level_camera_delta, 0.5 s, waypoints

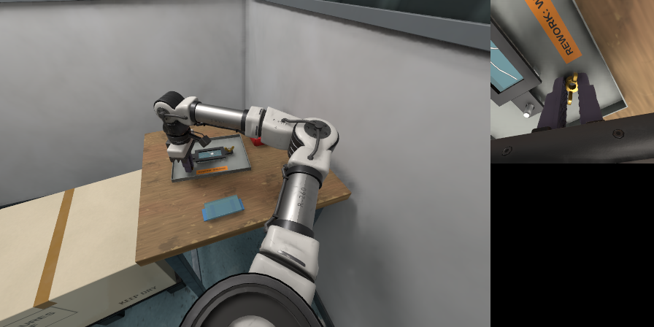R -194 464 448, 0 100 0, -9 0 -100, 14. Base. Head 4 45. Camera 486, 0 71 71, 100 0 0

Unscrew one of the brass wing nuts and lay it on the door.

R500507500500500500516
